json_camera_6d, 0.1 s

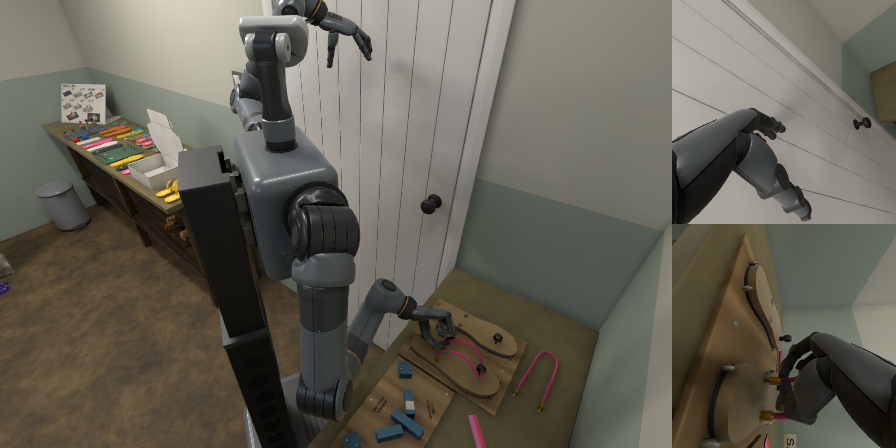R 299 327 909, 40 90 -18, 91 -39 12, 0, tips 16 36 108, 24 53 110, 6 45 64, -14 43 57. L 39 -495 1018, 22 61 76, -98 16 15, 96, tips 17 13 122, 29 -106 123, 6 -107 125, -18 -107 121. Base. Camera 848, -3 -81 -58
{"right": {"position": [0.299, 0.327, 0.909], "rotation": [-0.041, 0.212, 0.976, 0.914, -0.388, 0.122], "gripper": 0.000, "thumb": [0.016, 0.036, 0.108], "index": [0.024, 0.053, 0.110], "middle": [0.006, 0.045, 0.064], "ring": [-0.014, 0.043, 0.057]}, "left": {"position": [0.039, -0.495, 1.018], "rotation": [0.037, 0.777, -0.629, -0.976, 0.164, 0.145], "gripper": 0.096, "thumb": [0.017, 0.013, 0.122], "index": [0.029, -0.106, 0.123], "middle": [0.006, -0.107, 0.125], "ring": [-0.018, -0.107, 0.121]}, "base": [0.000, 0.000, 0.000]}

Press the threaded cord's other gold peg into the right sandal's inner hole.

{"right": {"position": [0.298, 0.332, 0.911], "rotation": [-0.044, 0.212, 0.976, 0.914, -0.386, 0.125], "gripper": 0.001, "thumb": [0.018, 0.043, 0.105], "index": [0.023, 0.046, 0.105], "middle": [0.006, 0.045, 0.064], "ring": [-0.013, 0.042, 0.058]}, "left": {"position": [0.039, -0.495, 1.018], "rotation": [0.037, 0.777, -0.628, -0.976, 0.164, 0.146], "gripper": 0.096, "thumb": [0.017, 0.013, 0.122], "index": [0.029, -0.106, 0.123], "middle": [0.006, -0.107, 0.125], "ring": [-0.018, -0.107, 0.121]}, "base": [0.000, 0.000, 0.000]}
